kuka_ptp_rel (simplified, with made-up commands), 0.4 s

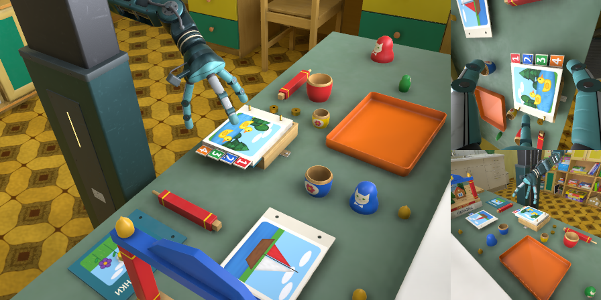R joints 81 -32 112 -57 -35 -102, 51 -251 144, -5 -41 -91, 49 78 -38, 148, tips 0 -85 153, 73 42 152, -73 42 152. Torso joints 822. Base. Camera -554 -760 670, 60 50 -63, 60 -80 -7

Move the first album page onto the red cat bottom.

PTP_REL {A1 0.85, A2 -0.04, A3 0.05, A4 0.66, A5 0.71, A6 -0.87}
SET_base({forward 68.6, left 0.0, turn_left 0.00})
